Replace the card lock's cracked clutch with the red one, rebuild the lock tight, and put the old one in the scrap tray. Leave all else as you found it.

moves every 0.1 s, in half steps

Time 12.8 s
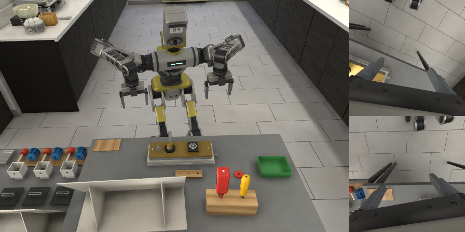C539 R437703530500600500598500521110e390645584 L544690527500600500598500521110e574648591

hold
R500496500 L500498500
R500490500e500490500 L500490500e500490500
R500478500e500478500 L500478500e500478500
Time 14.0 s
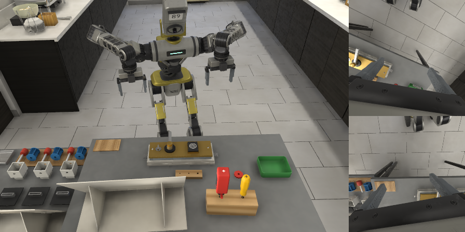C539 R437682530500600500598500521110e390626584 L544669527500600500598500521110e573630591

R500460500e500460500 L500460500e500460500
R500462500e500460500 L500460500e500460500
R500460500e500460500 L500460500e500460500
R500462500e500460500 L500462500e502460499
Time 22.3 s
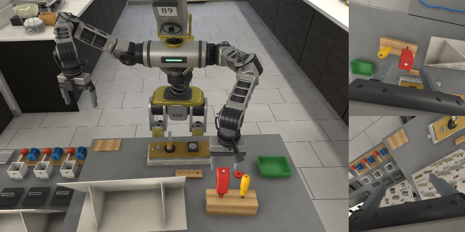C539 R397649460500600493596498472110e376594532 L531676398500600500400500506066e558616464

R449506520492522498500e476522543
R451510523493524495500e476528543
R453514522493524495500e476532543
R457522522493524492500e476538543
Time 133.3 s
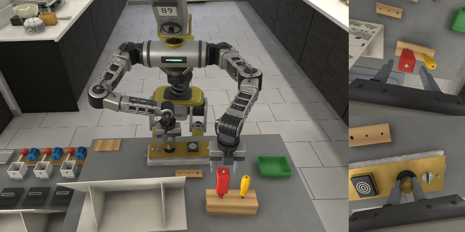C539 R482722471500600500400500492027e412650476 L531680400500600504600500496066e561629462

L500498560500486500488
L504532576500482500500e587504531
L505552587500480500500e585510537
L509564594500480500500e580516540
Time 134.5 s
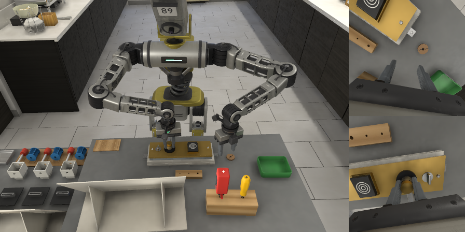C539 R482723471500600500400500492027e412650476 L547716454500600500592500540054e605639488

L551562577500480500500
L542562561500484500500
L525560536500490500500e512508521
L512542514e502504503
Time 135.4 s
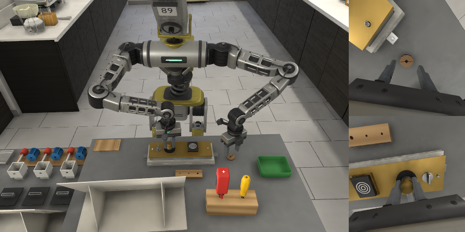C539 R482723471500600500400500492027e412650476 L555730465500600500587500550054e611643498

L499528498
L497536499
L500534500
L500524500
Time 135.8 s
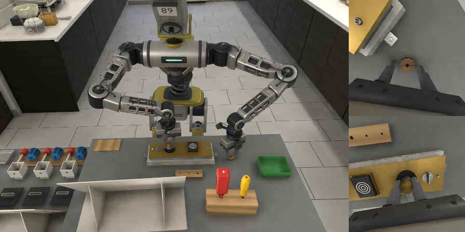C539 R482723471500600500400500492027e412650476 L555736465500600500587500550054e609646496

hold
hold
L499498498500500500460
L499500498500498500460
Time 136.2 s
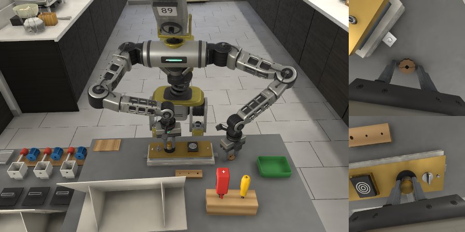C539 R482723471500600500400500492027e412650476 L555738465500600500587500550042e609647495

L500500500500500500460
L500500500500500500490
L500500500500500500490
L500500500500500500490
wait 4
R500502500500500500510
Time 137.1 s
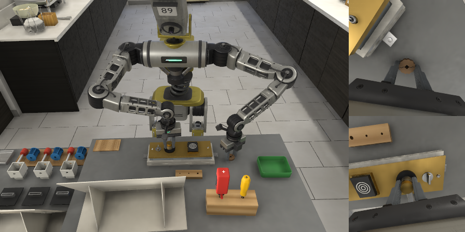C539 R482723471500600500400500492027e412650476 L555738465500600500586500550038e609647495

hold
hold
hold
R500494500
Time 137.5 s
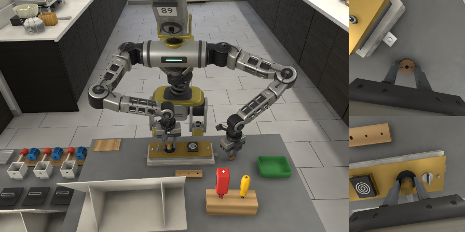C539 R482723471500600500400500492037e412650476 L555738465500600500586500550038e609647495

R500478500500498500500
R500466500500486500500
R500476500500450500500
R500492500500416500500
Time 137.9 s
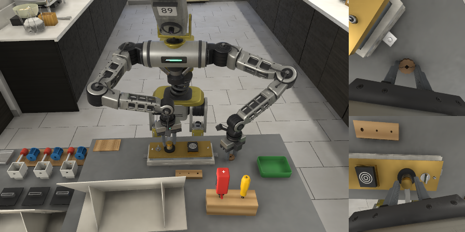C539 R481718471500600499406500466037e411647476 L555738465500600500586500550038e609647495

R500500500500398500500
R501500502500396500500
R500500500500412500500
R500500500500436500463
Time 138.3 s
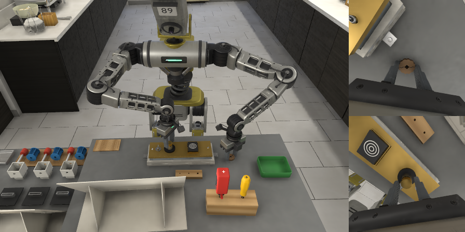C539 R482718471500600500449500414034e412645475 L555738465500600500586500550038e609647495

R500500500500466500500
hold
hold
hold
hold
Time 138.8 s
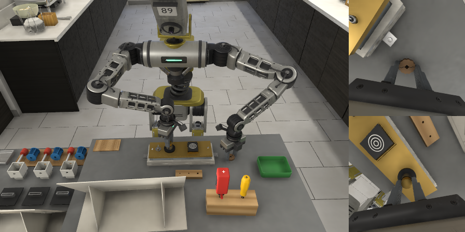C539 R482718471500600500458500409026e412644475 L555738465500600500586500550038e609647495

R500500500500524500500
R500500500500552500500e500500500
R500500500500580500500
R500500500500600500500
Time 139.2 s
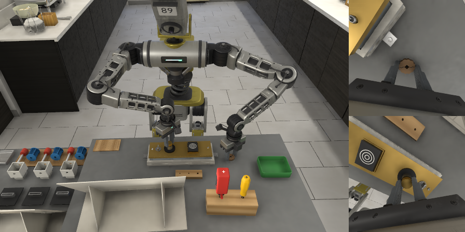C539 R482718471500600499422499438026e412645475 L555738465500600500586500550038e609646495

R500500500500608500500
R500500500500608500500
R500500500500608500500
R500502500500608500500e499514503
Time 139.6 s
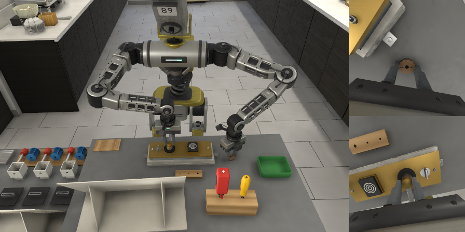C539 R482718471500600499401500514026e411649476 L555738465500600500586500550038e609646495

R500502500500610500500
R500502500500610500500
R498502501500610500500
R498502501500608500500
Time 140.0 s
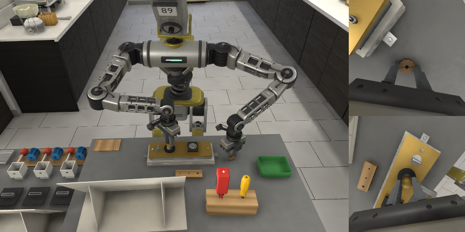C539 R482718471500600500444500583026e411653477 L555738465500600500586500550038e609647495

R498502501500608500500e500516504
R500502500501610502500
R500502500501610502500
R498502501500608500500
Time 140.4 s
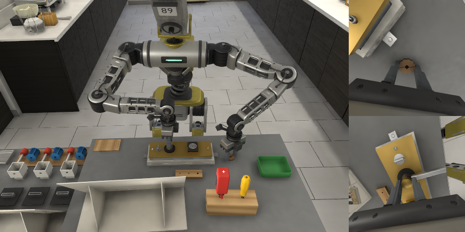C539 R482718471499600500522500597026e410657478 L555738465500600500586500550038e609647495

R498502501500608500500
R498502501502610499500e499520507
R500502500503610501500
R500502500501608502500
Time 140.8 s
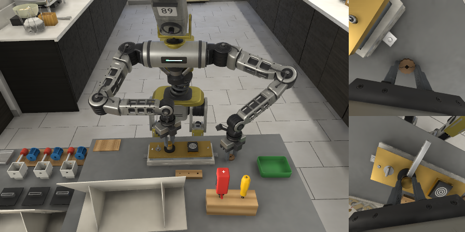C539 R482718471500600501587500550026e410662480 L555738465500600500586500550038e609647495

R500502500500608500500
R498502501500610500500
R498502501500610500500
R500502500500608500500e503522510
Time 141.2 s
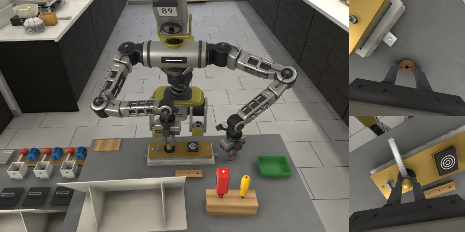C539 R482718471501600500595499470026e410668483 L555738465500600500586500550038e609647495

R500502500501608502500
R500502500503606501500
R498502501500588500500
R498502501500564500510
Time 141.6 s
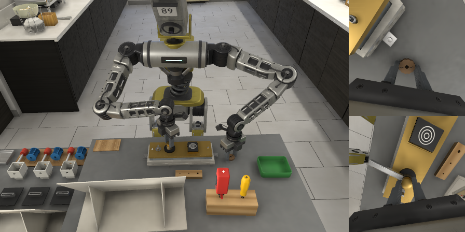C539 R482718471501600499553499415026e411674485 L555738465500600500586500550038e609647495

R498502501500536500508
R500502500
hold
R502500499500494500500
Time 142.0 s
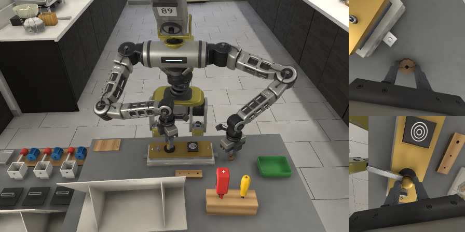C539 R482718471501600500544499410034e411675486 L555738465500600500586500550038e609647495

R500500500500472500500
R500500500500446500500e496478489
R500500500500418500500
R500500500500396500500
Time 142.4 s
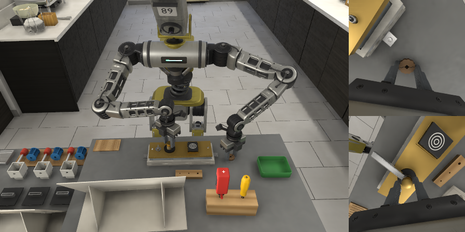C539 R482718471501600500581499441034e411671484 L555738465500600500586500550038e609647495

R500500500501388502500
R500500500500386500500
R500500500500386500500
R498500501500386500500e499468487
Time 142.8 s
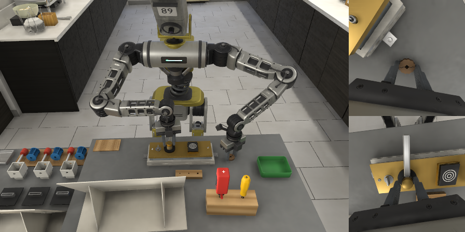C539 R481718471500600500597500523034e410666482 L555738465500600500586500550038e609647495

R500498500500386500500
R500498500500386500500
R500500500500386500500
R500500500500386500500
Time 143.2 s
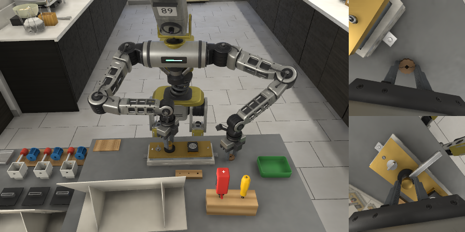C539 R481718471500600500546500589034e410660479 L555738465500600500586500550038e609647495

R500500500500386500500
R502500499500386500500e504472491
R500500500500386500500
R500500500500386500500
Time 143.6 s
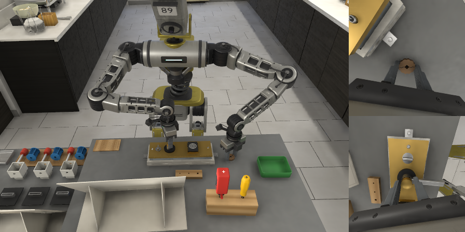C539 R482718471500600500462500593034e410655477 L555738465500600500586500550038e609646495

R500500500500386500500
R500500500498386501500
R500500500500386500500
R500500500500386500500e503476494
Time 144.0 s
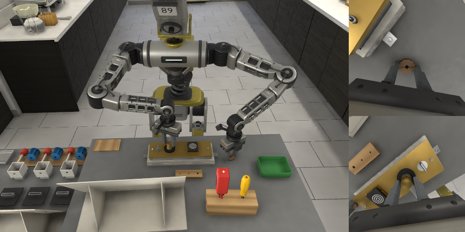C539 R481718471499600500405500531034e411651476 L555738465500600500586500550038e609646495

R501498497500386500500
R500500500500386500500
R500500500500386500500
R500500500500388500500
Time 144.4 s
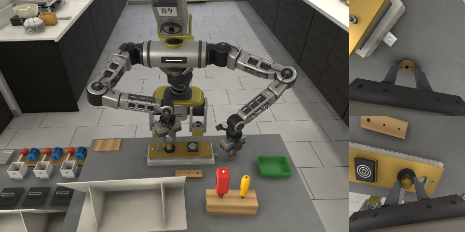C539 R482718471500600499414500448034e411647475 L555738465500600500586500550038e609647495

R501500502500406500500
R500500500500430500466
R500500500500462500500
hold
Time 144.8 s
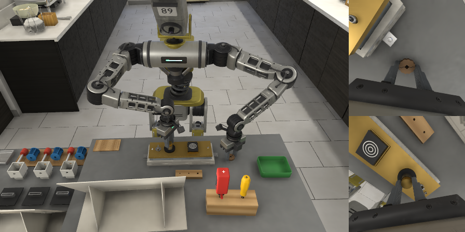C539 R482718471500600499444500417026e412645475 L555738465500600500586500550038e609647495

hold
R500500500500500500500
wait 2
R500500500500528500500e502496499
R500500500500558500500
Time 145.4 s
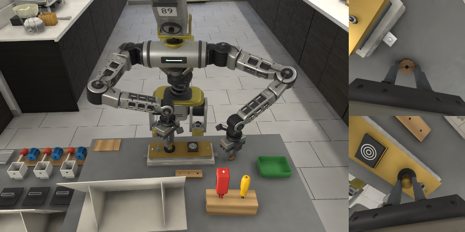C539 R482718471500600499433500426026e412645475 L555738465500600500586500550038e609647495

R500500500500586500500
R500500500500606500500
R499500498500614500500
R499500498500616500500
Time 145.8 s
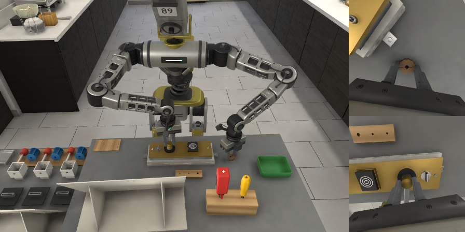C539 R482718471500600500400500496026e411648476 L555738465500600500586500550038e609647495

R497500499500616500500
R498500501500616500500e499510503
R498500501499616503500
R498500501501614502500
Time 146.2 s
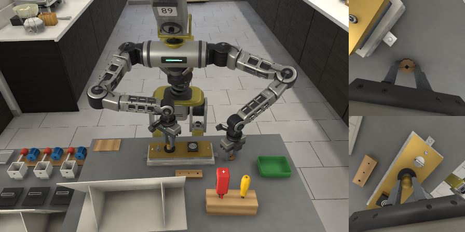C539 R482718471500600499433500574026e411651476 L555738465500600500586500550038e609647495

R497500499501616502500
R498500501501616502500
R498500501501616502500
R498500501501616502500
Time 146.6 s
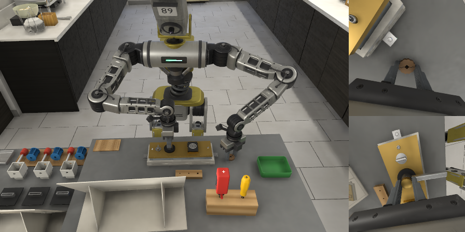C539 R482718471500600500513500599026e410657478 L555738465500600500586500550038e609647495

R498500501502616499500
R498500501500616500500e498520508
R498500501501616502500
R500500500501614502500
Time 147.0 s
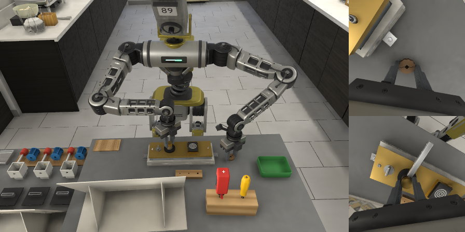C539 R482718471500600501585500553026e410662480 L555738465500600500586500550038e609646495

R500500500500614500500
R500500500500616500500e500522509
R500500500500616500500
R500500500500616500500
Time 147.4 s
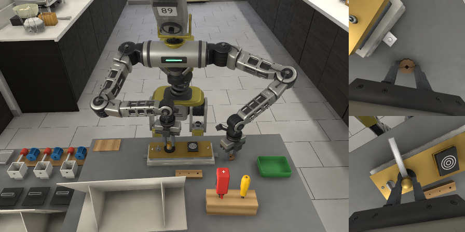C539 R482718471501600501595499469026e410667482 L555738465500600500586500550038e609647495

R500500500500616500500
R500500500500612500500
R500500500500594500500e506520510
R500500500501572502510
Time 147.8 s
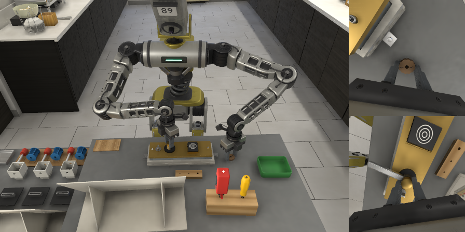C539 R482718471501600500548499412026e411674485 L555738465500600500586500550038e609647495

R500500500501540502508
hold
hold
R500500500500496500500
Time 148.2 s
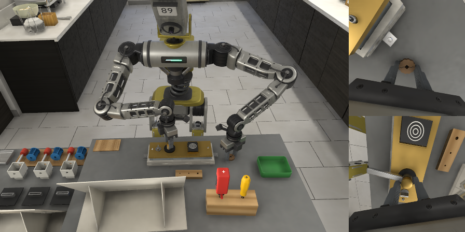C539 R482718471501600500538500407034e412675486 L555738465500600500586500550038e609647495

R500500500500474500500
R500500500500444500500
R500500500500416500500
R498500501500396500500
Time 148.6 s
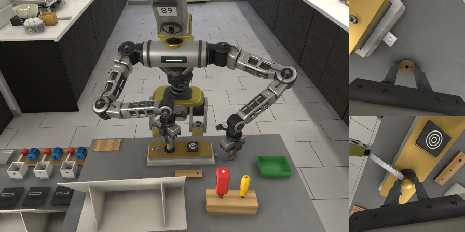C539 R482718471500600500577500436034e411672485 L555738465500600500586500550038e609647495

R498500501500388500500e493466483
R500500500500386500500
R500500500500386500500
R500500500500386500500
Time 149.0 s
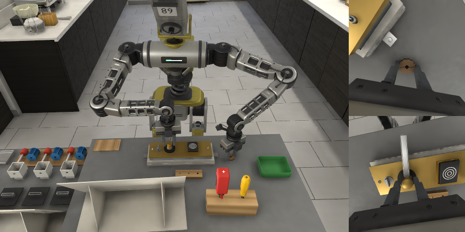C539 R482719471500600500599500516034e410666481 L555738465500600500586500550038e609647495

R500500500500386500500
R500500500500386500500
R500500500500386500500e500468488
R500500500500386500500
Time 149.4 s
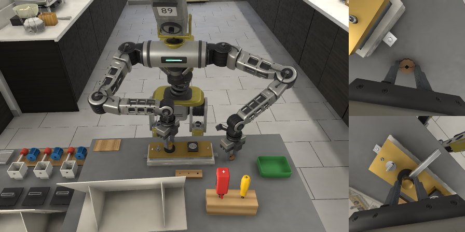C539 R481719471500600500552500586034e410660479 L555738465500600500586500550038e609647495

R500498500501386502500
R500500500501386502500
R500500500500386500500
R500500500500386500500
